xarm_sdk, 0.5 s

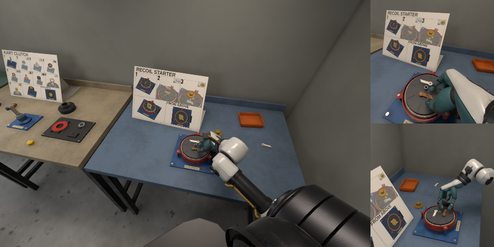R 409 -306 87, 35 42 -84, 77 -64 0, 9, tips 15 29 125, 15 63 125, 7 44 74, -10 40 66, -21 39 60. Base. Camera 61 -43 690, 61 -33 -72, -47 -88 0
arm.set_servo_cartesian([408.7, -306.3, 86.5, -179.8, -33.0, 49.9])
arm.set_gripper_position(81)
arm.move_thumb(14.8, 29.5, 124.7)
arm.move_index(15.3, 63.5, 125.2)
arm.move_middle(6.6, 43.7, 74.1)
arm.move_ring(-9.8, 40.2, 66.0)
arm.move_little(-21.3, 39.3, 59.6)
base.move(0.0, 0.0, 0.0)

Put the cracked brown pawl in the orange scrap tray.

arm.set_servo_cartesian([409.2, -305.9, 69.8, -179.9, -32.9, 49.9])
arm.set_gripper_position(37)
arm.move_thumb(14.8, 35.5, 123.7)
arm.move_index(15.3, 59.5, 125.2)
arm.move_middle(6.6, 43.6, 74.1)
arm.move_ring(-9.9, 40.2, 66.3)
arm.move_little(-21.2, 39.4, 60.0)
base.move(0.0, -0.1, 0.0)
